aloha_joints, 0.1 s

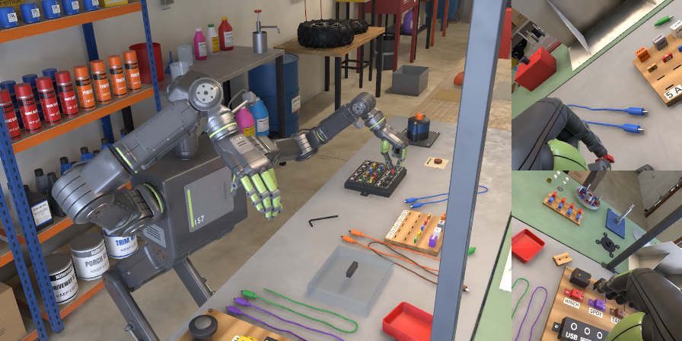R joints 136 38 -84 96 -81 101 -120, 420 -142 1185, 0 0 -100, 100 0 0, 96, tips 15 -12 123, 21 106 124, 4 106 125, -13 107 122, -28 104 102. L joints -32 68 72 108 73 -92 10, 328 570 959, 5 1 -100, -96 -27 -5, 0, tips 15 -39 124, 17 -54 125, 7 -45 63, -10 -43 55, -22 -42 50. Torso joints 288. Base. Camera 1055 -758 1676, -64 63 -44, 72 69 -5
[-0.554, 1.193, 1.260, 1.893, 1.282, -1.606, 0.172, 0.00, 0.015, -0.039, 0.124, 0.017, -0.054, 0.125, 0.007, -0.045, 0.063, -0.010, -0.043, 0.055, -0.022, -0.042, 0.050, 2.376, 0.657, -1.467, 1.680, -1.420, 1.756, -2.097, 1.00, 0.015, -0.012, 0.123, 0.021, 0.106, 0.124, 0.004, 0.106, 0.125, -0.013, 0.107, 0.122, -0.028, 0.104, 0.102, 0.288, 0.000, 0.000, 0.000]

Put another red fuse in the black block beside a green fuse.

[-0.540, 1.123, 1.365, 1.833, 1.279, -1.689, 0.013, 0.00, 0.016, -0.048, 0.121, 0.018, -0.046, 0.122, 0.007, -0.045, 0.063, -0.010, -0.043, 0.056, -0.022, -0.041, 0.051, 2.376, 0.657, -1.467, 1.681, -1.421, 1.757, -2.097, 1.00, 0.015, -0.012, 0.123, 0.021, 0.106, 0.124, 0.004, 0.106, 0.125, -0.013, 0.107, 0.122, -0.028, 0.104, 0.102, 0.288, 0.000, 0.000, 0.000]
